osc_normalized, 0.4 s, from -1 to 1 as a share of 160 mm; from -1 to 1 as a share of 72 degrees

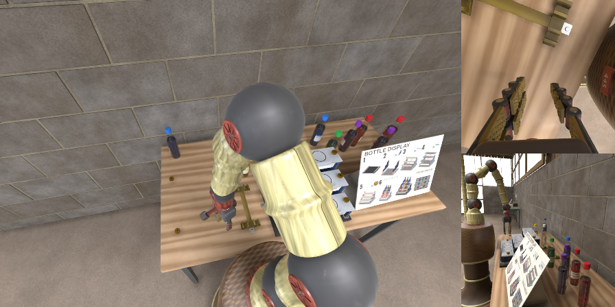R 345 5 846, 0 -1 -100, -100 -7 0, 42. Base. Camera 41 154 1714, 55 -32 -77, -50 -87 0

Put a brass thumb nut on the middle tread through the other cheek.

[0.178, 0.312, -0.089, -0.003, 0.002, 0.490, 0.37, 0.000, 0.000, 0.000]
